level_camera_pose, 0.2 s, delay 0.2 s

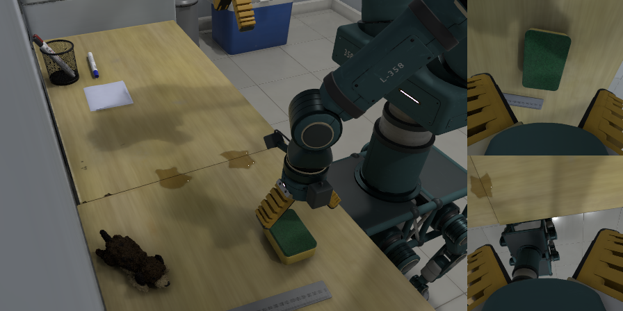R 11 386 932, 0 100 0, -44 0 90, 87. L 126 545 499, 0 100 0, 92 0 39, 87. Camera 1381, 2 64 77, 100 -3 0
R503597483500600500456500590087 L532636375500600500592500539087

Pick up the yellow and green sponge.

L530648376500600500592500539074
